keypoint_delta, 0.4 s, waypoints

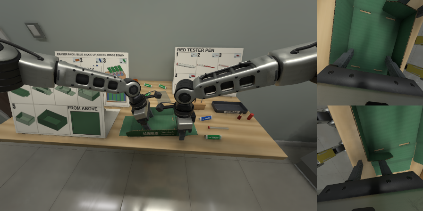R 95 383 277, 7 100 0, -1 0 100, 44. L -38 396 341, 31 95 0, 0 0 -100, 92. Base. Head 0 40. Camera 412, 0 64 77, 100 0 0

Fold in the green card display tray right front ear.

R473500501486500502485501493 L500512499500500506500499497 B500500500
